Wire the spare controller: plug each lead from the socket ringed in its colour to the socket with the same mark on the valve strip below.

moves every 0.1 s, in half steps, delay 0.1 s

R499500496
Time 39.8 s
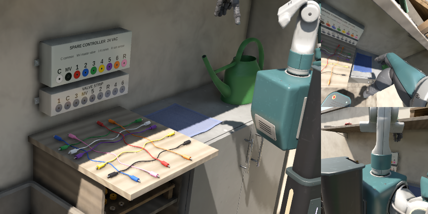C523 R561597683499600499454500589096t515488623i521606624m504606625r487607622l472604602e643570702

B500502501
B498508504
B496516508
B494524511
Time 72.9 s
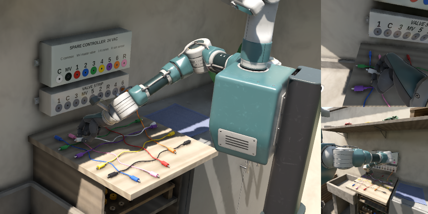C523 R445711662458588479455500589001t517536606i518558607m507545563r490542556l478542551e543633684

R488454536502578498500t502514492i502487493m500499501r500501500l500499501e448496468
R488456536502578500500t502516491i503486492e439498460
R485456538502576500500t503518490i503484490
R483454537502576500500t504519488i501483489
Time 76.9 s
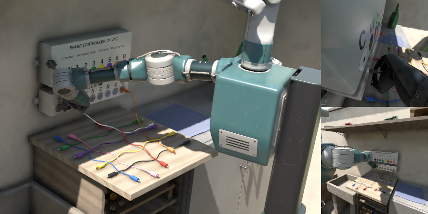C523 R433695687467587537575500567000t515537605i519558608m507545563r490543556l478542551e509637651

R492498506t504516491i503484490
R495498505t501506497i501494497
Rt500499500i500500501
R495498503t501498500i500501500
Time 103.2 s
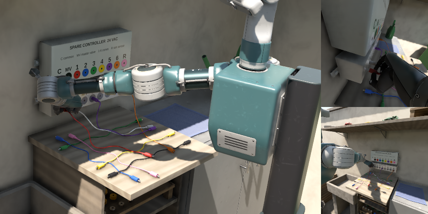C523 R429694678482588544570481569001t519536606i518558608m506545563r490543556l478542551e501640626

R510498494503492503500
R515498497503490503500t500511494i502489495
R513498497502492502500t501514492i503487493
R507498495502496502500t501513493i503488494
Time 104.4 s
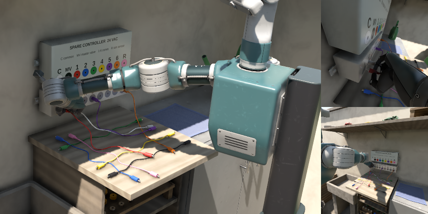C523 R430694677477587544566480572001t518536606i520558608m506545562r490543556l478542551e505640641

R498498498495510495500
Rt502512494i502489494
Rt502512493
R508498500t501510495i501491495
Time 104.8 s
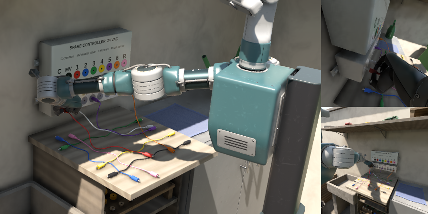C523 R429694677482589542570481569001t518536606i519558608m506545563r490543556l478542551e501640625

hold
hold
hold
hold
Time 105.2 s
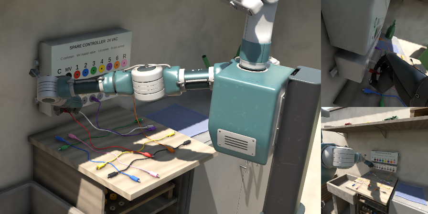C523 R429694677482589542570481569001t518536606i518558608m506545563r490543556l478542551e501640625

Re501502506
R507494497
hold
R506494499
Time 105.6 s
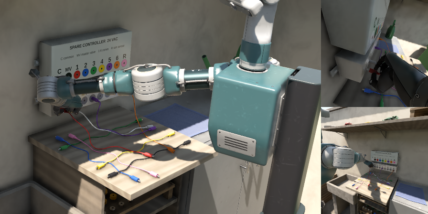C523 R429694677483589543570481569001t518536606i518558608m506545563r490543556l478542551e501640626

R506496501
hold
R507496497
hold
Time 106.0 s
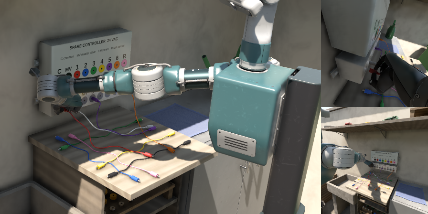C523 R429694678482589542570481569001t518536606i518558608m506545563r490543556l478542551e501640626

hold
hold
hold
R505498495503496503500
R510500494505492503500
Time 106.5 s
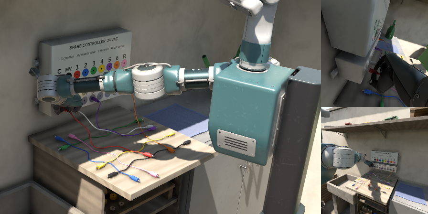C523 R429694678482589543570481569001t518536606i518558608m506545563r490543556l478542551e501640627

R515500497503490505500t501512493i502490494
R513500495503492505500t501511494i502490495
Rt501510494i502491495
R501498494502498500500
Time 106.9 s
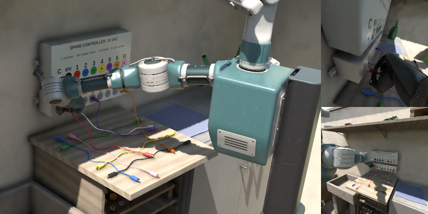C523 R430693678477587544566481572001t518536606i518558608m506545563r490543556l478542551e506639642

R501498494500498500500
hold
hold
R500498498
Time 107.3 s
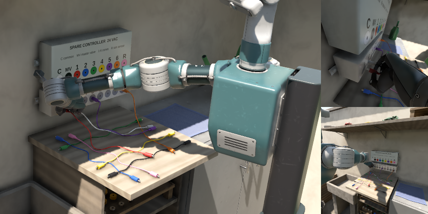C523 R430693677476586544565481573001t518536606i519558608m506545563r490543556l478542551e506639643

R496500499497504495500
R494502501494508492500
R496502499494508492500
hold
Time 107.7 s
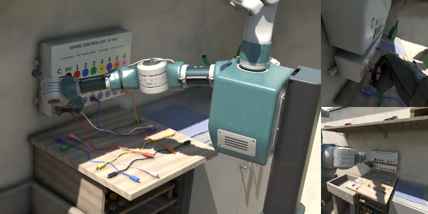C523 R430694678480588543567481572001t518536606i519558608m506545563r490543556l478542551e504640636

R504498499498502500500
hold
hold
R507496497
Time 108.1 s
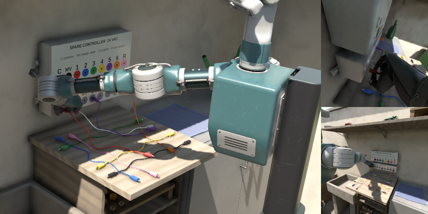C523 R429695678483590541568481571001t518536606i519558608m506545563r490543556l478542551e501640627

hold
hold
hold
hold
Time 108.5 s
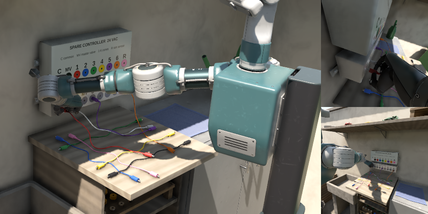C523 R429694678483590541568481571001t518536606i519558608m506545563r490543556l478542551e501640628

R505498495502498500500
R509498496503496503500
R511498496505496505500
R513500497505494505500t501511494i501490494
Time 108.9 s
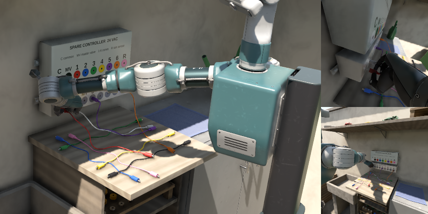C523 R429694678481589542567481571001t518536606i519558608m506545563r490543556l478542551e503640633

R510500492505494505500t501510495i501491495
R508498494503496503500
hold
hold
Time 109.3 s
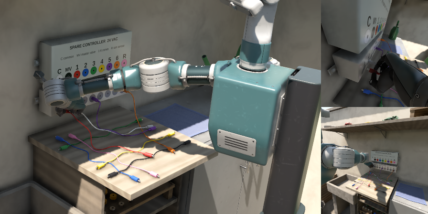C523 R431694677477587544565480573001t518536606i518558608m506545563r490543556l478542551e506640643

hold
hold
R505498495497500503500
R508496492494500507500
R518492486487498511500
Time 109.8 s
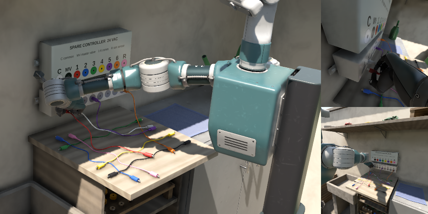C523 R430694677476587543566482573001t518536606i518558608m506545563r490543556l478542551e506640644

R528492478482494514500e541486573
R540500468482480514500t501511494i502490495e556490588
R550512458486466509500t501514492i503487493e565500586
R558526452491450504500t501516490i503485491e572508582
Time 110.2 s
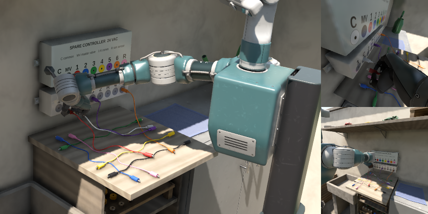C523 R435693672465588532561496579001t518536606i518558608m506545563r490543556l478542551e514638659

R559540450496438501500t502518489i503483490e572510572
R560550452498432500500t502520487i503482488e574510564
R558550454498430500500i504481487e577506558
R558548454498430500500i503481487e576504552
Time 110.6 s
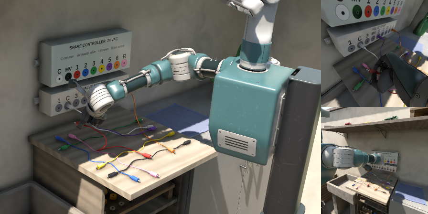C523 R446701662454588511524500597000t518536606i519558608m506545563r490543556l478542551e530639675

R556546453498430500500t503520487e574506543
R553544455500434500500t503519488i504482488e568504536
R548538460500442500500e557500527
R534526469498458500500
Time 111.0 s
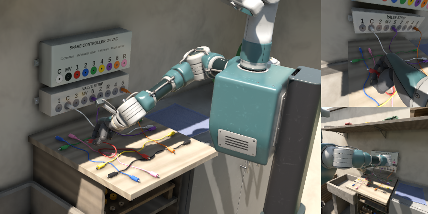C523 R458711652454588487473500596000t518536606i519558608m506545563r490543556l478542551e546640684

R521514480498474500500t502517489i503484490m500500499
Rt502513493i503488493r500500499l500501499
R503502497t501509495i501491495
Ri499491495
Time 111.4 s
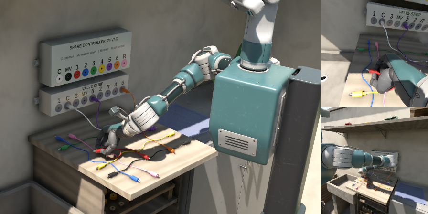C523 R463715648459588477453500588000t518536606i521558608m506545562r490543555l478542551e552640687

Rt502510494l501500501
hold
hold
R498498498
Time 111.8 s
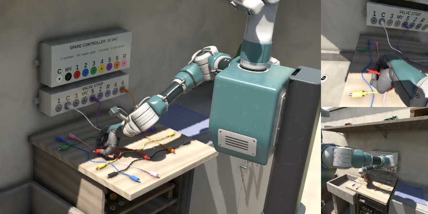C523 R463716648458588477453501588001t517536606i519558608m506545562r490543555l478542551e552640687

R496498499
hold
R500500498
hold
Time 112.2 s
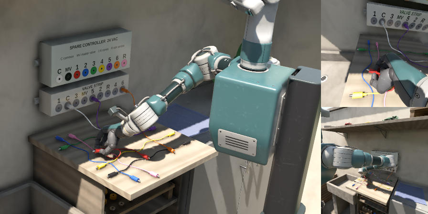C523 R463716648458588477453501588001t518536606i519558608m506545562r490543555l478542551e552640687

hold
R502506498t502509495i501492496m500500501r500500501
R502514498502498500500t501507496i500494497
R502522498t501506497i500495498
R503524497t501504498i500496498
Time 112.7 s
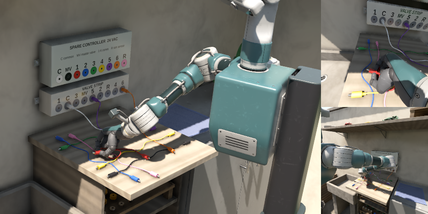C523 R463718648459588477452500588001t518536606i519558608m506545563r490543556l478542551e552641687

R501516496t500501499i501498499
R500506498t500499500i501500500
R500502498t500499500i501501500
Rt500498500i500502500
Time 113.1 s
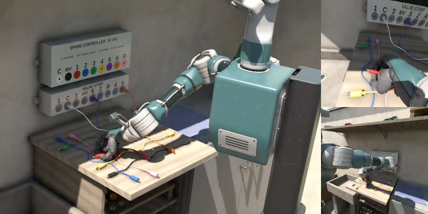C523 R463720648458588478452500588003t518535606i519559608m506545563r490543556l478542551e552643686

R500498498t500497501i500502500
R502492498t500494502i499506500m500499501r500499501l500499501
R508480502t499494500i498508499m500499505r500499502e505484505
R512468503t500499500i499502500m500500506r500498506l500498503
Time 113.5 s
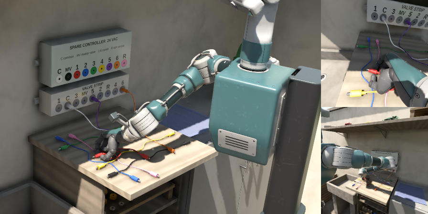C523 R463720648459588478452500588010t518530607i519564608m506544564r490543557l478542552e552643686

R516470504t499500499i499500500m500500506r500499505l501498506
R515480505t500501500m500500506l500499504
Rm500499505r500500502l500500502
R502496498r500500502l500500502
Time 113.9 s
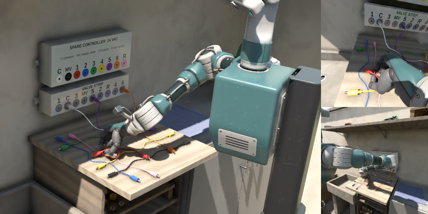C523 R466715650458588478452500588011t517529606i517566608m506544572r490541562l478540557e555640688

hold
Ri500499500r500500502
R500498498500504500500l501500501
R497502497500516500500
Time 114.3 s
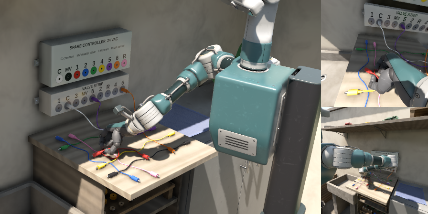C523 R466714650458588478453500588010t517529607i517565608m506543574r490541564l478540558e555639688

R490508492502530500500r500499501
R482514488502548498500l500499501e434530465
R478516487500558498500r500499501e424536454
R482520490500544500500e445532461
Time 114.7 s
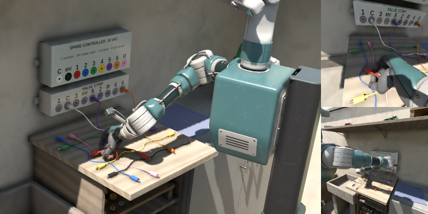C523 R463716649454588490478500597010t517529607i517565608m506543574r490540566l479539560e548644684

R491522494502524500500t500501500
R498518498t500503499i500497499r500500499l500501499
R500512498t500502500i500497500r499500500l500501500
R500508498t500504500i501495500
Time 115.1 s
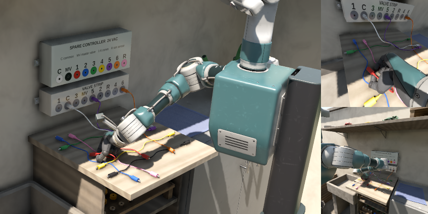C523 R461720648453588498494499600008t518531606i518564608m506543574r490540566l478539559e540649678

R501506496r500500501
Ri501495500
Rt499503500i500495500
Ri500495500
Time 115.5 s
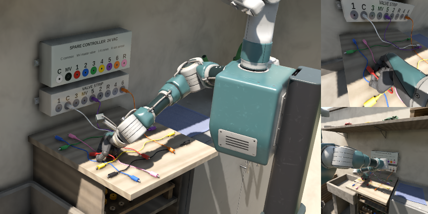C523 R461721648453588498494499600003t518533606i519559608m506543574r490540566l478540560e540649678

Rt499502500i500495500
Rt500503500i501495500
Ri501495500
Rt500503500i501495499
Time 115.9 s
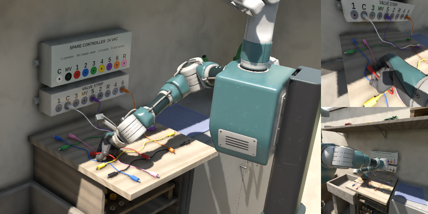C523 R461721648453588498494499600000t518536606i519553608m506543574r490540566l478540560e540649678

Rt499503500i500496499
Ri500496499
Rt499504500
hold
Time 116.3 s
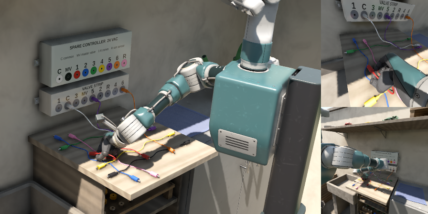C523 R461721648453588497494500600000t518538606i519550608m506543574r490540566l478540560e540649678

Rt499504500
Rt499504500
hold
Rt500504500
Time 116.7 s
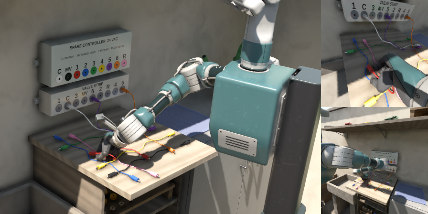C523 R461721648453588497494500600000t518539607i519550608m506543574r490540566l478540560e540649678

Rt500505500
hold
Ri500499499
hold
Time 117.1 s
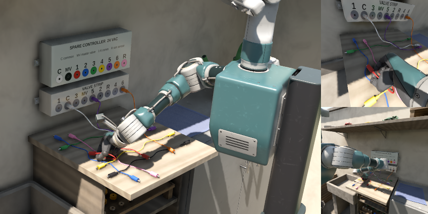C523 R461720648453588497494500600000t518540607i519551609m506543574r490540566l478540560e540649678

Rt499505499
Ri500499499
hold
hold
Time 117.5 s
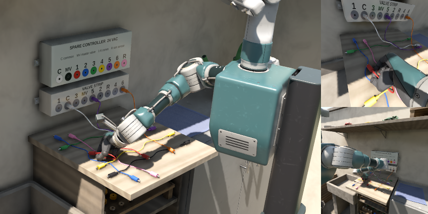C523 R461720648453588497494500600000t518541607i519552608m506543574r490540566l478540560e540649678

Rt499500499
Rt500502498i501496498m500500499r500500499l501500499
Rt500505497i501494497m500500497r500500497l501500497
Rt500507496i501494496
Rm500500497r500500497l500500497
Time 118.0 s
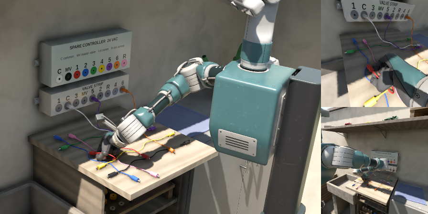C523 R461721648453588497494500600000t518540606i519551608m506543572r490540564l479540558e540649678

Rm500500497r500500497
Rt500507497m500500497r500500497l501500498
Rm500500497r500500497l501501498
Rm500500497r500500497l500501498
Rm500500497l500500498
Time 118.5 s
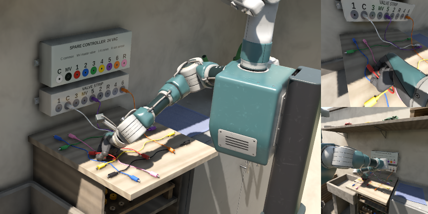C523 R461721648453588497494500600000t518541606i519551607m507543568r490540560l479540555e540649678

Rm500500497r500501498l500500498
hold
R502502498t500502498i501499498m500500501r500500501l500500501
R502500498t499495500i499508500m500500505r500500504l500500503
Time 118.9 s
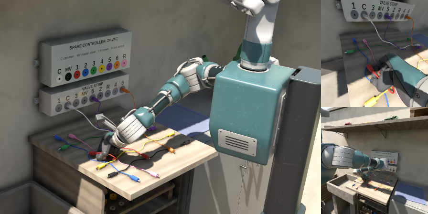C523 R461721648453588497494500600000t518541606i519551607m507544564r490541558l479540552e540649678

Rt499489502i498513501m500498506r500500507l500499503
R500498498500500500500t499487503i498513501m500500507l500499506
Rt499488503i498510501m499501505r500500504
R501500496t499492501i499504500l501499502
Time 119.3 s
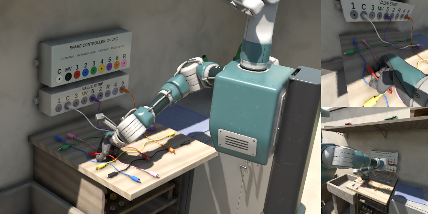C523 R461720648453588498494500600008t518531607i518564608m507543572r490540565l478539558e540649678

R501492496t499494500i500500499l500500501
R503480497t499498499m500500501
R511472498t500504498i500497499m500500499r500500499l500501500
R519474498t501508498i501495499m500500497r500500497l501500497
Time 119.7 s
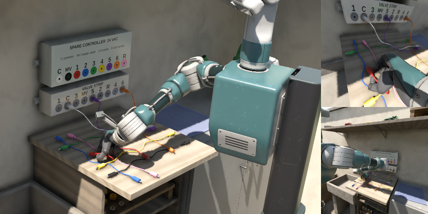C523 R462718648453588497494500600015t517525607i517566607m506543574r491540566l478539560e540648679

R521482499t500501500i500499501m500500501r499500500l501500500
R519490498t500499500i500500501m500500502l500500501
Rt500498501i500502501r500500502
R504498499i500501500
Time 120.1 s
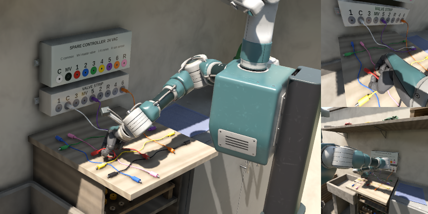C523 R466715648453588497494500600010t517529606i518564608m506543574r490540565l479539559e543647681

hold
hold
R497496495501504494500t500498500i500502500
R494492492501510486500e470488487
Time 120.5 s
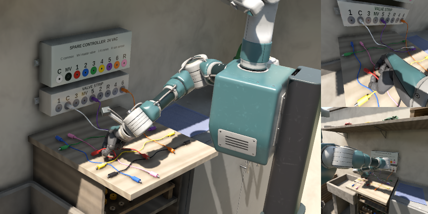C523 R466715649454589498494500600011t517528607i518565608m506543574r490540566l479539559e543647681

R488488491502520474500
R482488490503528460500
R477488493503532449500
R478492497505532444500
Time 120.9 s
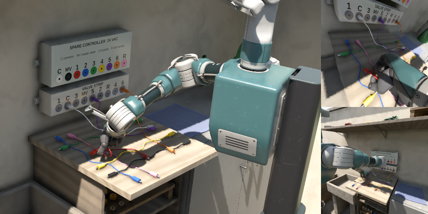C523 R463713647475597504510498599014t517527607i518567608m506543574r490540566l479539559e533645675

R479496501501534441500e417484422
R480496500499534442500e417474412
R484494500499526459500e433474423
R490496500500518473500e461490444
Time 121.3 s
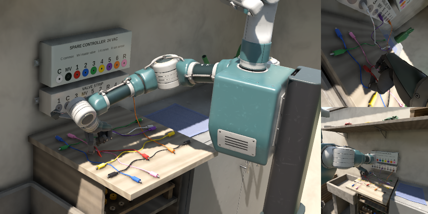C523 R461712647518598505531490594014t517527607i518567608m506543574r490540566l479539559e516642659

R498498502499510487500e482500471
R502500500
hold
hold
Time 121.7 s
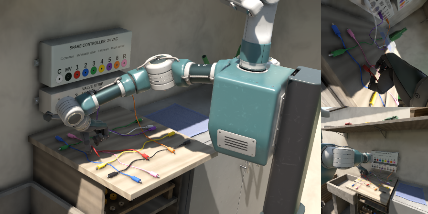C523 R460712647527596502536488593014t517527607i518567608m506543574r490540566l479539559e511641652

hold
hold
R504498499 B500501500
R509498504 B501503501
R514498511 B503506503
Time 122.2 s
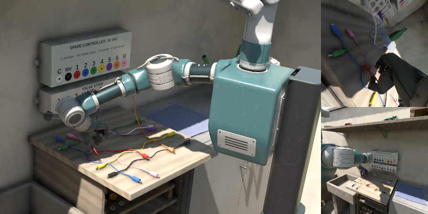C523 R460712648527596503536488593014t517527607i518567608m506543574r490540566l479539559e511641652

R519500515500502500500 B504508505
R524500520 B505511506
R530500523500502500500 B505512506
R533498526500504500500 B506513507
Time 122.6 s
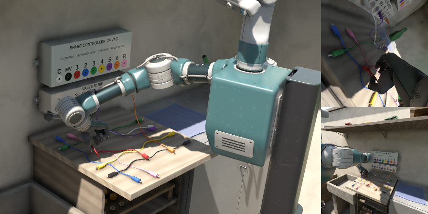C523 R460712648527596503535488593014t517527607i518567608m506543574r490540566l479539559e510640654

R533498526 B506513507
R529498525500502498500 B506513507
R526500522 B505511506
R523498517500502500500 B504509505
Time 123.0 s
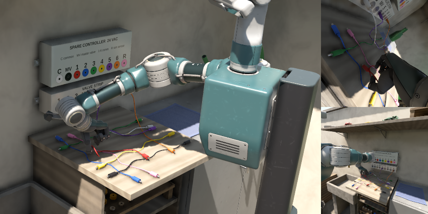C523 R460712648527596503535488593014t517527607i518567608m506543574r490540566l479539559e509640656

R520498513 B503507504
R511498507 B501504502
R504500501
hold
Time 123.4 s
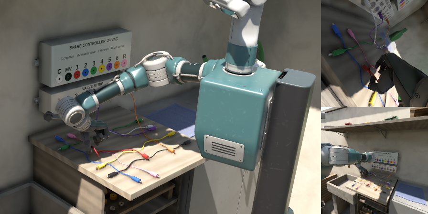C523 R460712647527596503535488593014t517527607i518567608m506543574r490540566l479539559e508640657

hold
hold
hold
R497500497502516498500e485492484
